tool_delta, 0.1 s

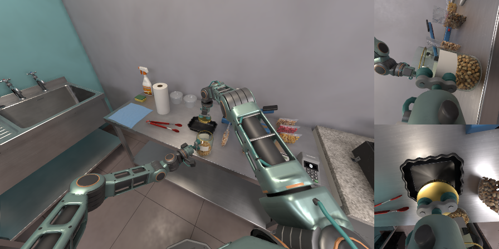R 116 543 675, -2 100 7, 95 4 -32, 0. L 68 571 474, 77 1 64, -1 100 0, 0. Camera 665, 0 67 74, 100 0 0

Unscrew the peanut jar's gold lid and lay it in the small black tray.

R509499533499501500500 L500500500501500500500
